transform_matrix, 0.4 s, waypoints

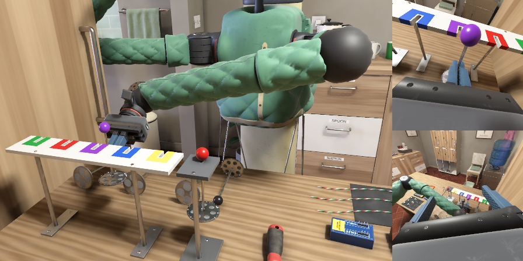R 538 -201 565, 80 54 -26, 59 -77 22, 110. L 850 -114 146, 90 12 -43, 13 -99 1, 4. Camera 1350 399 495, -81 -44 -39, -46 89 -5
right matrix: 0.083 0.593 0.801 0.538 0.335 -0.773 0.538 -0.201 0.938 0.224 -0.263 0.565; gripper: 0.110
left matrix: 0.425 0.134 0.895 0.850 0.066 -0.991 0.117 -0.114 0.903 0.009 -0.430 0.146; gripper: 0.004

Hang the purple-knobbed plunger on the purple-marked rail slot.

right matrix: 0.083 0.594 0.801 0.539 0.335 -0.773 0.538 -0.203 0.938 0.224 -0.263 0.565
left matrix: 0.426 0.144 0.893 0.850 0.063 -0.990 0.129 -0.102 0.903 0.002 -0.430 0.145; gripper: 0.000
